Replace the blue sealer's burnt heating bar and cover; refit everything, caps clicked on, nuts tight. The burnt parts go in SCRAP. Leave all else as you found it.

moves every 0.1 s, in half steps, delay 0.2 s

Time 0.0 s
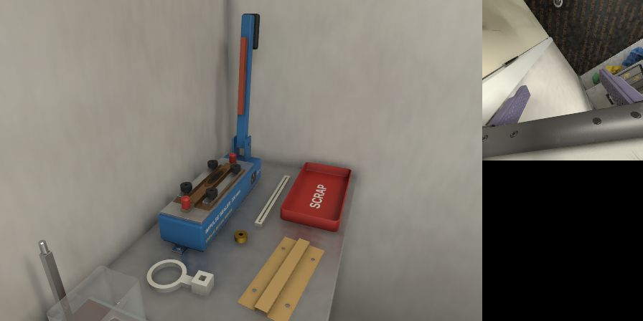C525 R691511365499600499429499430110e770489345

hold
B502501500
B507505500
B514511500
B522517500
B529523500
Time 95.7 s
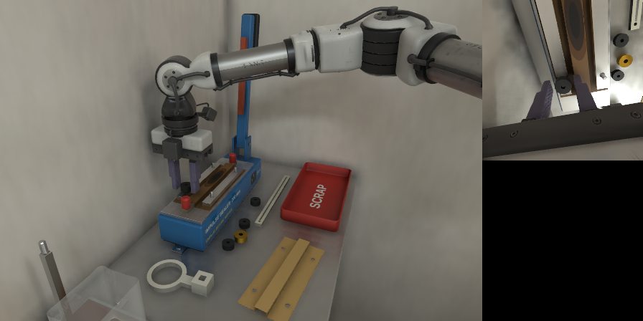C525 R471586397500600500587500451034e560511390

R500500500500412500500
R498500501500382500500
R498500501500382500510
R498500501500416500500
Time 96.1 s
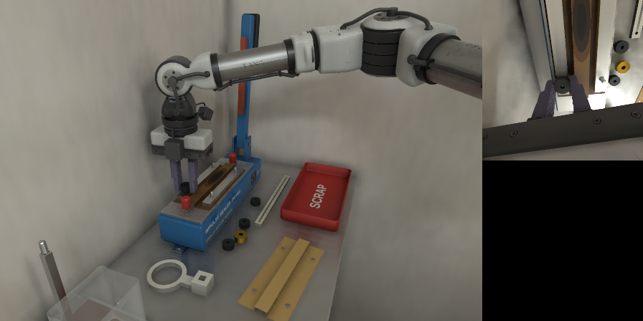C525 R471586397500600499600500494024e560513390

R498500501500464500500
R500500500500530500500
R500500500500580500500
R500500500500608500500
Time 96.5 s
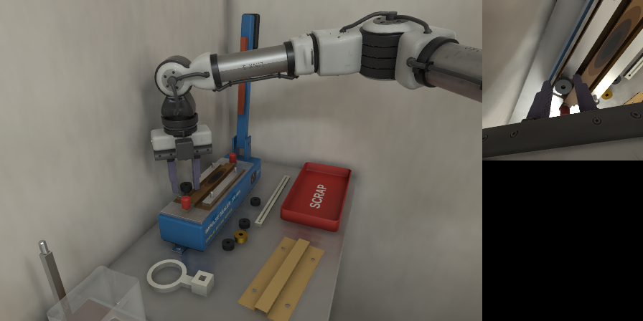C525 R471586397500600499597500523034e560513390

R500500500500614500500
R500500500500614500500
R500500500500614500500
R500500500500614500500
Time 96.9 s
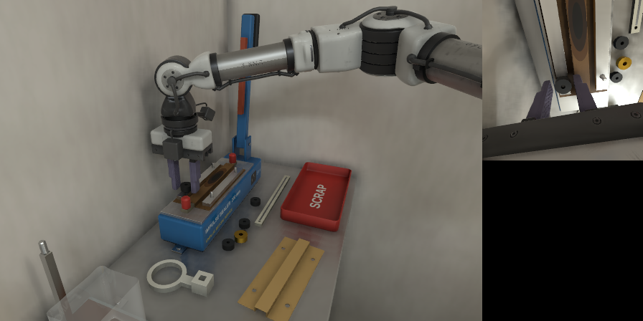C525 R471586397500600499586499449034e559511389

R500500500500608500480
R500500500500576500500
hold
R500500500500470500500
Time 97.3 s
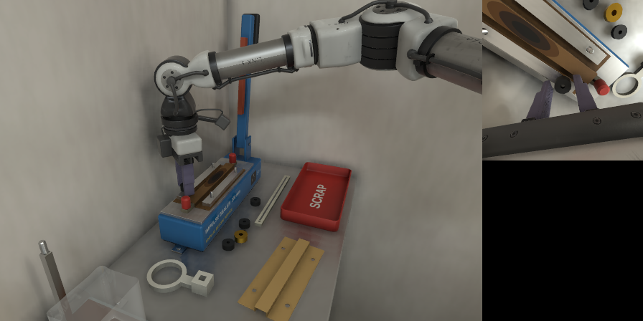C525 R471586397501600499533499406034e559509389

R500500500500418500500
R501500502500392500500
R501500502500386500500
R501500502500386500500
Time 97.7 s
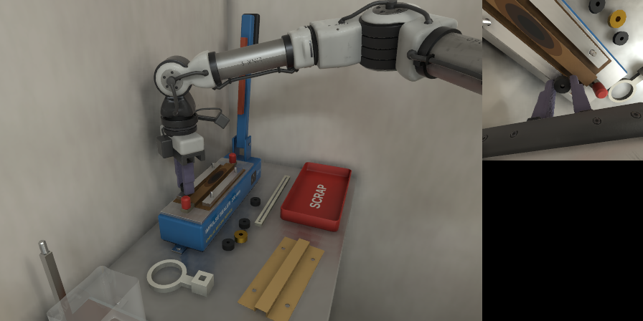C525 R471586397501600499568499427024e559510389

R498500501500386500500
R498500501500386500500
R498500501500392500510
R500500503500424500500
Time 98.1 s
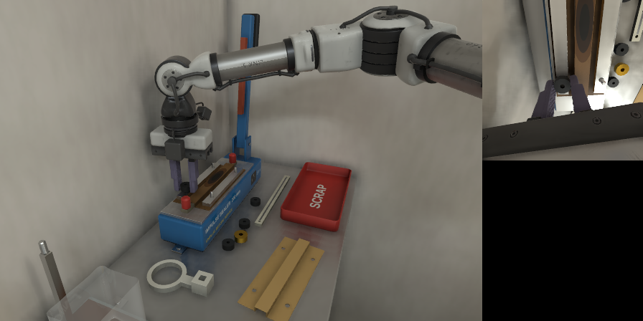C525 R471586397500600499600500497024e560512390

hold
R498500501500530500500
R498500501500582500500
R500500500500610500500e499494498
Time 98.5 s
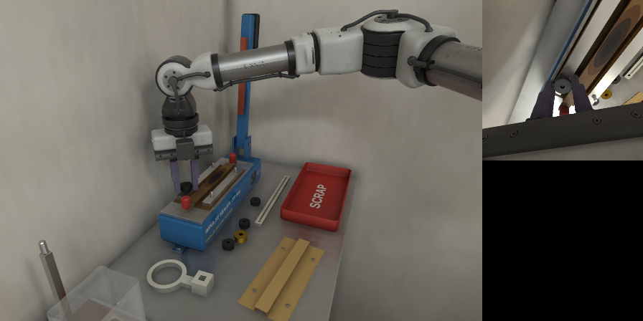C525 R471586397500600499597500523034e560513390

R500500500500614500500
R500500500500614500500
R500500500500614500500
R500500500500614500500
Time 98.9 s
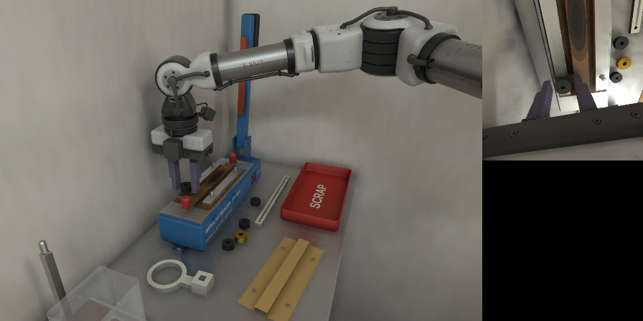C525 R471586397500600499586499449034e559511389

R499500498500608500480
R500500500500576500500
R500500500
R500498500500470500500
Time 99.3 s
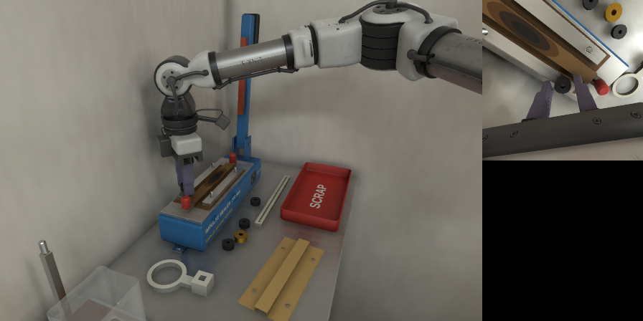C525 R471586397501600500532499405033e559509389

R500498500500418500500
R500498500500390500500
R500498500500386500500
R500498500500386500500
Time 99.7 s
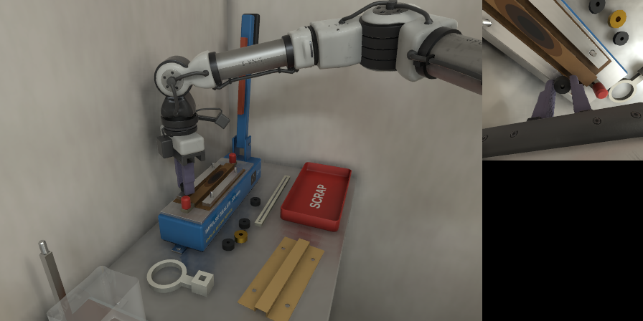C525 R471586397501600500568499427024e559510389

R498498501500386500500
R498498501500386500500
R498498501500392500510
R498498501500424500500
